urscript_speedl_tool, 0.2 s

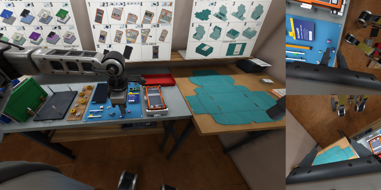R 317 161 98, 0 100 0, -97 0 26, 110. L -84 354 269, 1 100 -4, 3 -4 -100, 22. Base. Head 15 45. Camera 407, 0 71 71, 100 0 0

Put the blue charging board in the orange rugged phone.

speedl(in_tool([0.000, 0.000, 0.000, 0.00, 0.00, 0.00]), a=5) # right
rq_move(0) # right
speedl(in_tool([-0.067, 0.016, 0.080, 0.15, -0.02, 0.04]), a=5) # left
rq_move(203) # left
set_base([0.000, 0.000, 0.00])
set_head([0.00, 0.00])
